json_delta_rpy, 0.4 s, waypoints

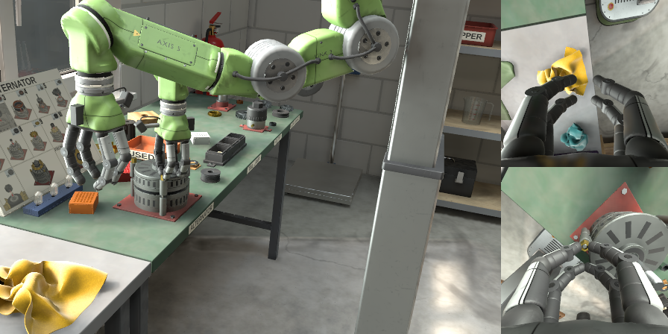R 426 48 114, 0 0 -100, 75 -66 0, 7, tips 19 -11 146, 18 12 146, -18 5 145, -18 -5 145. L 393 412 240, 0 0 -100, -99 17 0, 23, tips 18 20 147, 18 -20 147, -18 -19 147, -18 19 147. Base. Camera -107 1170 614, 27 -90 -36, -95 -31 8

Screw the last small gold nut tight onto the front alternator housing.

{"right": {"position": {"x": -5.6, "y": 13.6, "z": 0.3}, "rotation": {"roll": 0.2, "pitch": 0.3, "yaw": -45.8}, "grip": 0.00, "thumb": {"thumb_x": 0.1, "thumb_y": 13.7, "thumb_z": -6.5}, "index": {"index_x": 0.0, "index_y": -21.3, "index_z": -9.7}, "middle": {"middle_x": 0.0, "middle_y": -16.8, "middle_z": -9.3}, "ring": {"ring_x": 0.0, "ring_y": 16.8, "ring_z": -9.2}}, "left": {"position": {"x": -0.3, "y": -0.2, "z": 0.2}, "rotation": {"roll": 0.1, "pitch": 0.0, "yaw": 0.0}, "grip": 0.19, "thumb": {"thumb_x": 0.0, "thumb_y": 0.0, "thumb_z": -0.4}, "index": {"index_x": 0.0, "index_y": 0.1, "index_z": 0.0}, "middle": {"middle_x": 0.0, "middle_y": 0.8, "middle_z": -0.4}, "ring": {"ring_x": 0.0, "ring_y": 0.1, "ring_z": -0.1}}, "base": {"forward": 0.1, "left": -0.3, "turn_left": 0.0}}
